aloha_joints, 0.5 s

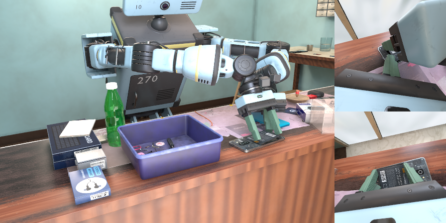R joints 129 -12 -102 47 -108 66 63, 708 93 29, 55 3 -83, 5 -100 0, 72. L joints 119 46 -94 102 -126 36 37, 665 140 22, 66 -45 -60, -58 -81 -2, 0. Torso joints 263. Camera 1304 -478 366, -87 38 -31, 41 91 -4
[2.079, 0.807, -1.633, 1.782, -2.205, 0.625, 0.646, 0.00, 2.257, -0.209, -1.783, 0.817, -1.890, 1.144, 1.102, 0.66, 0.263]

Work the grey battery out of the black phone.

[2.065, 0.785, -1.661, 1.747, -2.177, 0.634, 0.625, 0.00, 2.289, -0.187, -1.764, 0.827, -1.872, 1.171, 1.081, 0.56, 0.263]
